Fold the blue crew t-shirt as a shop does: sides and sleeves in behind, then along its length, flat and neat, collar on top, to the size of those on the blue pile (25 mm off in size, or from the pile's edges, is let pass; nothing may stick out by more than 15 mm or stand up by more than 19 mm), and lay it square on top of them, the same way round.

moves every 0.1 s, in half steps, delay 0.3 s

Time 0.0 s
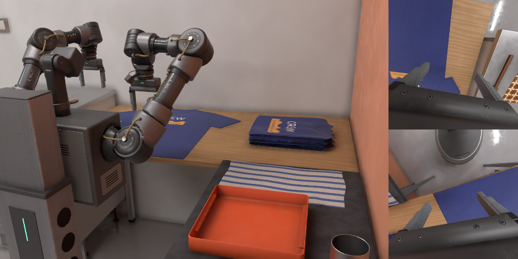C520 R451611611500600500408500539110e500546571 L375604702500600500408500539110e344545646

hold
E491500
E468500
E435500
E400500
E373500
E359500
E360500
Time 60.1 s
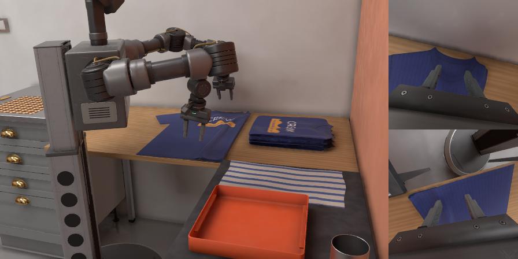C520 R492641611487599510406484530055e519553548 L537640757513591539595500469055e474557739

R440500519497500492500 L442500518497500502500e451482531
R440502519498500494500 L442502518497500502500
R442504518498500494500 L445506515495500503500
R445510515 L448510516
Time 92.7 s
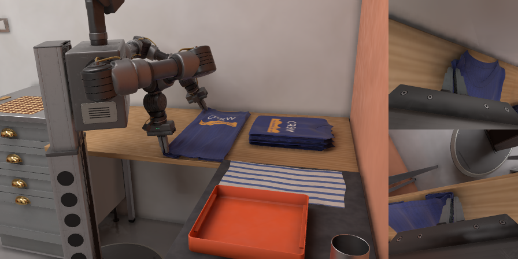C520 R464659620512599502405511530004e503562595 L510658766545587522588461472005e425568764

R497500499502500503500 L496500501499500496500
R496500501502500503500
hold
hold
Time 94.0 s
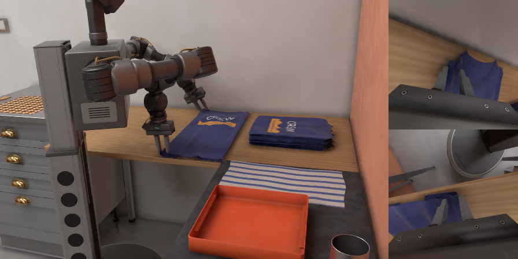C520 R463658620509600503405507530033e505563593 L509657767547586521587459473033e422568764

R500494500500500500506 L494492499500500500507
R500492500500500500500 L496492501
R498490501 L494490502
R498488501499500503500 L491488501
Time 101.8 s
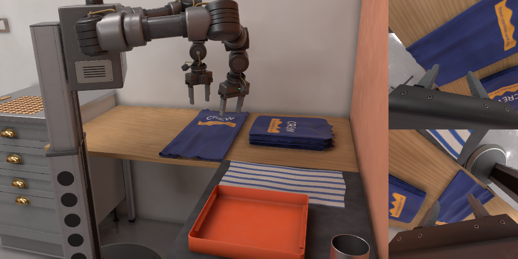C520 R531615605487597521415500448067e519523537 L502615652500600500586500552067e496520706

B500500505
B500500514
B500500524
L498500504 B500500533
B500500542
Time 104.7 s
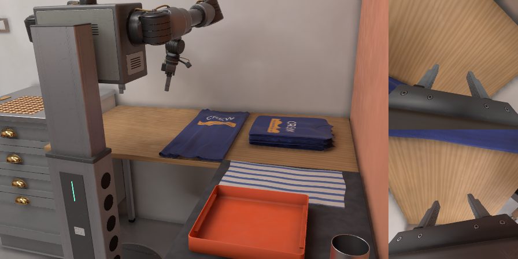C520 R461615720476597499505500400067e515523677 L406615717501600500495500600067e355520738

B466500499
B453500500
B445500500
B443500500
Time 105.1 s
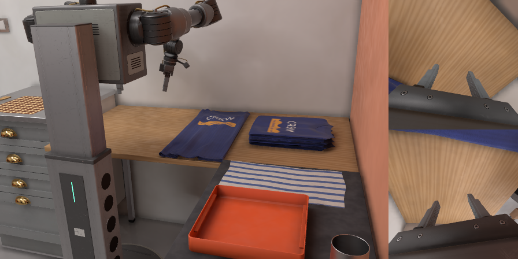C520 R459616719476597498506499400067e513523676 L404616715500600499494501600067e352521734

B447500500
B456500500
B471500500
B487500499
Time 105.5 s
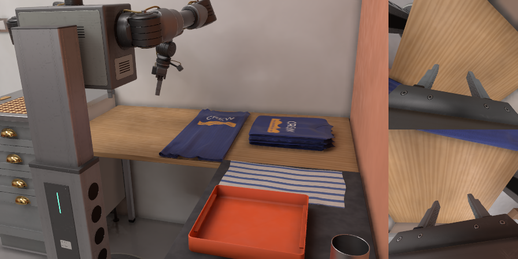C520 R450614697476597499506500400067e506523656 L396615693501600500494500600067e345520714

B497500495
B501500486
B501500473
B500500462
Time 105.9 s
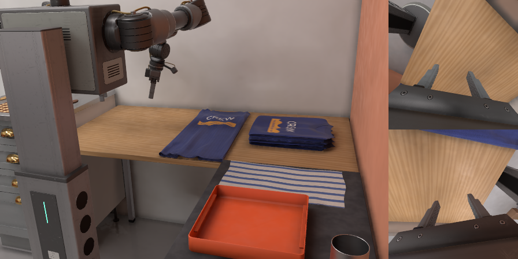C520 R446615684476597499506500400067e501523643 L391615681501600500494500600067e340521702

R504498495 L504496495 B500500451
B500500442
R503500497 L503500499 B500500435
B500500428
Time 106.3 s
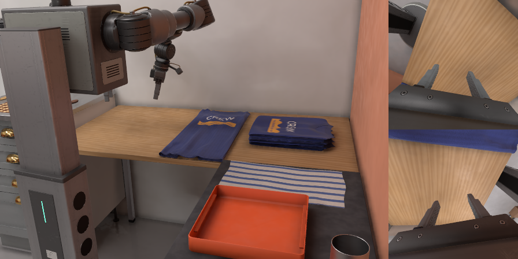C520 R454615681476597500499500400067e506523636 L399615681501600500501500600067e349521705

L501500498 B500500424
B500500421
B500500419
B500500420
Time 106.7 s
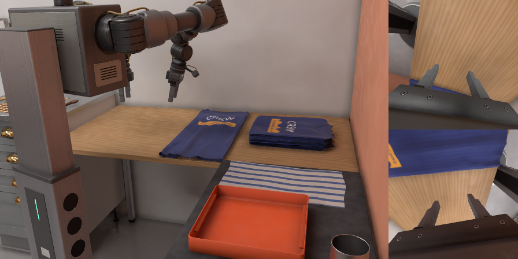C520 R474615666476597504481500402067e517523612 L420615677500600500520500598067e375521709

B500500421
L500500500 B500500426
B500500432
B500500438
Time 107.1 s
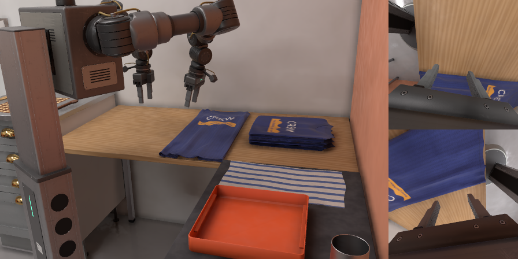C520 R494615643478597510458500409067e523523580 L445615665500600500542500591067e409520708

B500500447
B500500456
R499500502 L497500503 B500500467
B500500478
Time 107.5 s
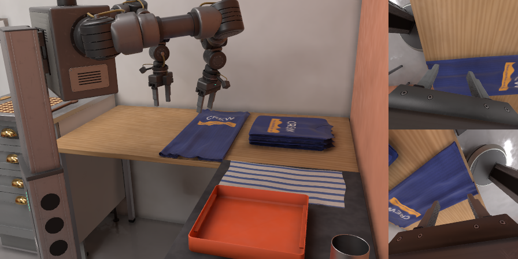C520 R507615619480597514441500419067e523523552 L463615651500600500560500580067e437520700

B500500490
R497498505 B505500498
L499500503 B515500501
B528500501
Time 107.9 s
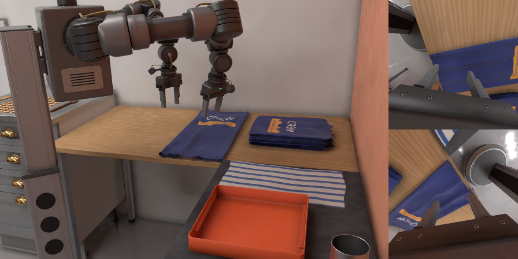C520 R512615606482597517432500426067e520523537 L472615643500600500568500573067e451521694

B539500500
B550500500
B557500500
B561500500
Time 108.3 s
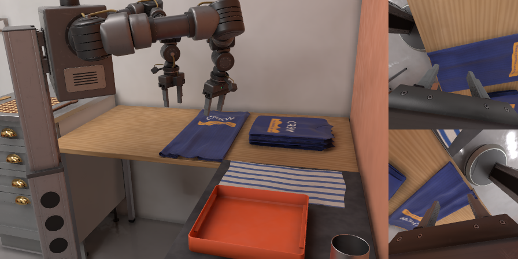C520 R516614608483597517432500426067e525523540 L476615645501600500568499573067e456521696

B563500500
B562500501
B558500501
B552500500
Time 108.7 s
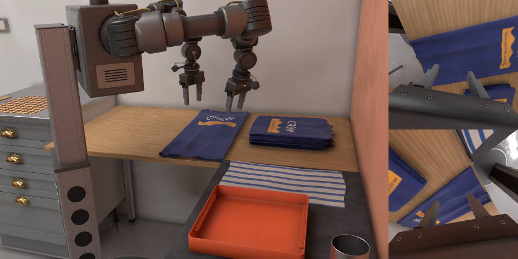C520 R541615619482597516432500426067e553523552 L501615656500600500568500573067e483521708

B543500500
B532500500
B519500500
B507500502
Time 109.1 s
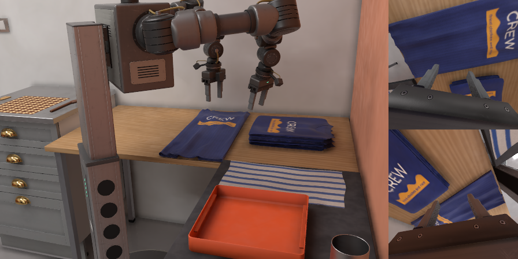C520 R563615629482597516432500426067e573523561 L523616665500600499568500573067e503521717

B501500510
B499500524
L496498501 B499500540
R500502506 L500502506 B500500555
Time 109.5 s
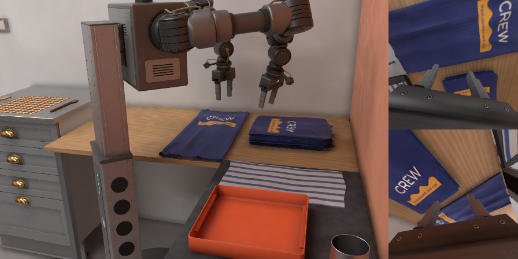C520 R570615632482597516433499426067e578523563 L530616668500600499568500573067e507521719

L498502507500498500500 B500500564
R497500505 B500500571
B500500573
R498498498 B500500573
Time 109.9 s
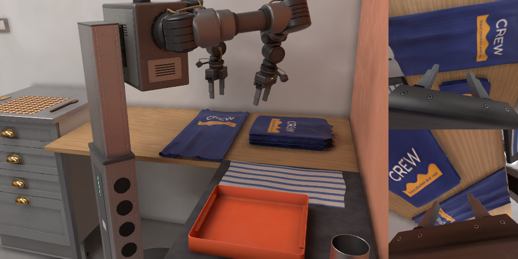C520 R563615647480597514443500418067e581523584 L518615678500600500558500582067e487520727

B500500568
B500500560
R502500498 L502500500 B500500549
B500500535
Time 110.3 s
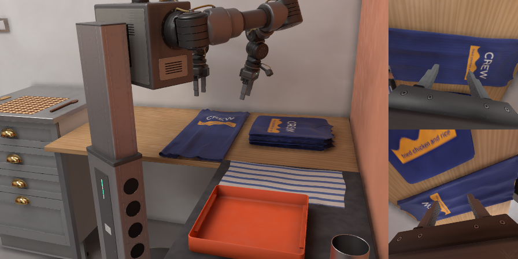C520 R550615669478597510459500409067e580523606 L500615691500600500541500591067e465520733

B500500520
L503498496
R505500497 L505500497500502500500
R505500497 L504500499
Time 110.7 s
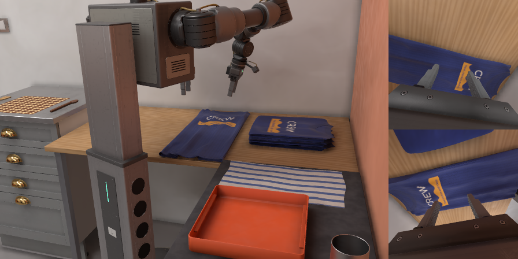C520 R537615685477597506474500404067e576523628 L484615699500600500526500597067e442520734

hold
hold
hold
E493500
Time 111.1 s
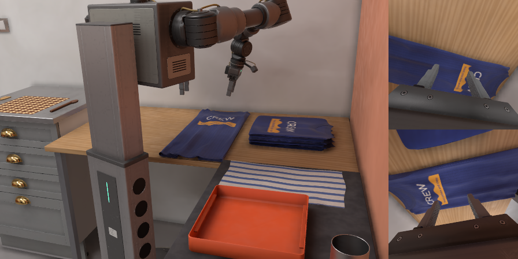C520 R537615684476597506474500403067e576523628 L485615699500600500526500596067e442521734

E471498
E439495
E406492
E385490
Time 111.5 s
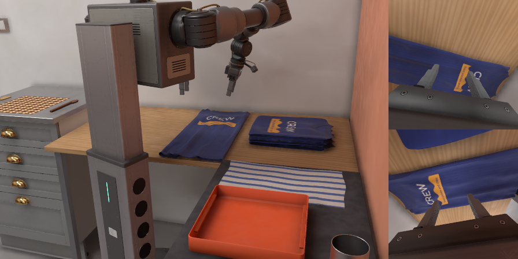C520 R537615685477597506474500403067e577523628 L485615699501600500527500596067e442521734

E381490
E397491
E429494
hold
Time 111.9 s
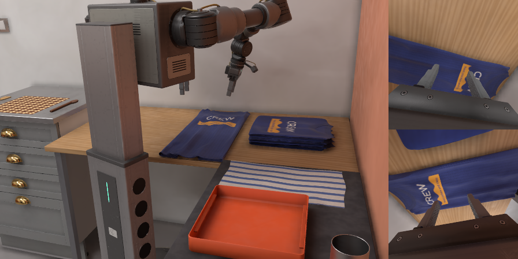C520 R537615684477597506474500403067e577523628 L485615699500600500527500596067e442521734

hold
hold
hold
hold
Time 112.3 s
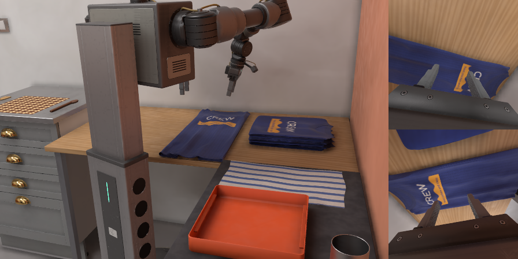C520 R537615684476597506474500403067e577523628 L485615699500600500527500596067e442521734

hold
R502514496 L503514498
R503528493500502500500 L507528496500502500500
R506540490 L509540495
R506542490500502500500 L509542495500502500500
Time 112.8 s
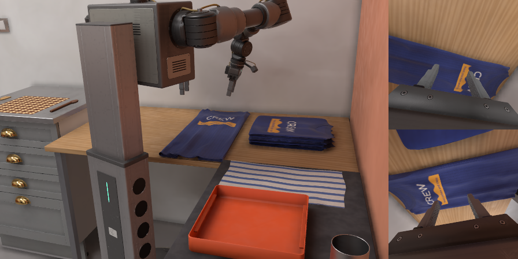C520 R537615684477597506474500403067e577523628 L485615699500600500527500596067e442521734

R506546490500504500500 L509546492500502500500
R506548490 L510548494
R507550489500504500500 L509550492500502500500
R506552487 L510552494500504500500
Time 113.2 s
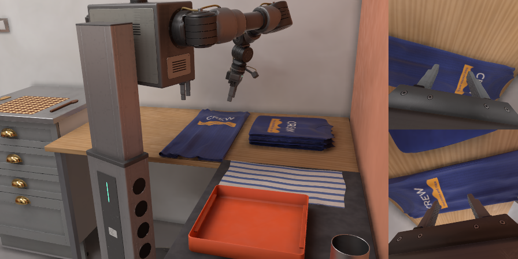C520 R538622683477597506473500404067e577528627 L486622698500600500528500596067e445527734

R506554487502504499500 L512552493
R507554489 L512554493500502500500e520538486
R505554492500502500500 L507556496e513534490
R501554497e490532506 L502556499
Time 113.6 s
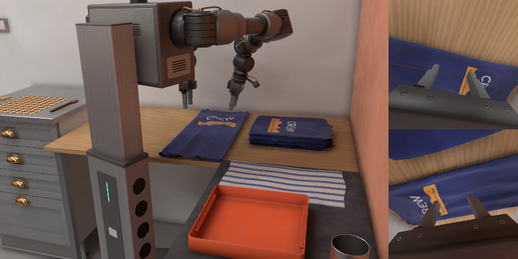C520 R539633681477597507470499404067e578536626 L488633696500600500530500596067e448535732

R500556500e486534511 L497558499
R500556500 L500556500
R499550498 L500550500
R500538500 L500538500
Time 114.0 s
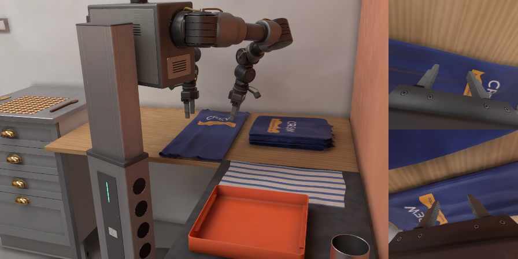C520 R541644679477597507469500405067e578544626 L490645695500600500531500595067e451543730

R500530500 L500528500
R500524500 L499522498
R499520498 L499520498
R500516500 L500518500
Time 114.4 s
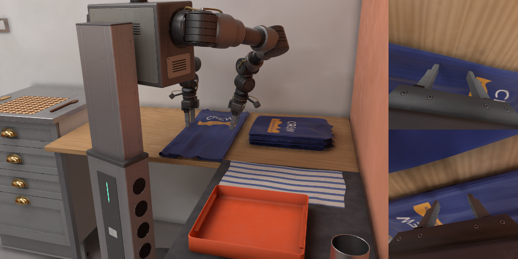C520 R541655679477597507469500405067e574552627 L490656696500600500530500595067e451552728

R500514500500500500497 L500514500502500499497
R500512500500500500496 L500510500
R500508500500500500509 L500508500
R499506498
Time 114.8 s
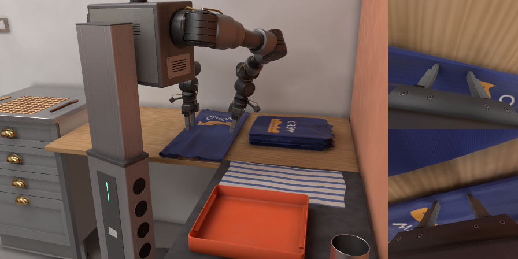C520 R540659679477597507469500405067e574554627 L490660695500600500530500595067e451554727

L500506500
R500504500
R500504500
hold
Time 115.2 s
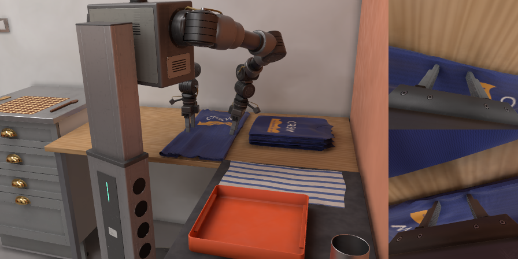C520 R540660679477597507469500405065e573555627 L490661695500600500530499595064e451555726

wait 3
R500504500500500500490 L498504501498500501492
R500504500500500500490
R500504500500500500490
R500504500500500500503 L500504500
R499504498500500500496 L500504500500500500495
